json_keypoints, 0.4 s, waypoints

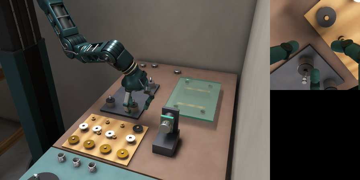R 577 -184 78, -1 0 -100, -95 -33 0, 62, tips 0 -39 152, 34 20 153, -34 20 152. Base. Camera 872 -921 619, -32 80 -51, 93 35 -3
{"arm": {"points": [577.7, -184.0, 198.4, 615.7, -170.2, 78.2, 538.4, -197.0, 78.6], "thumb": [0.0, -39.4, 152.3], "index": [33.9, 19.6, 152.5], "middle": [-33.9, 19.6, 152.3]}, "base": [0.0, 0.0, 0.000]}

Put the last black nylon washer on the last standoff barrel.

{"arm": {"points": [607.1, -237.9, 179.1, 648.0, -240.1, 59.0, 566.0, -237.5, 59.1], "thumb": [0.0, -39.5, 152.3], "index": [33.6, 19.1, 152.5], "middle": [-34.7, 19.8, 152.2]}, "base": [0.1, 0.0, 0.000]}
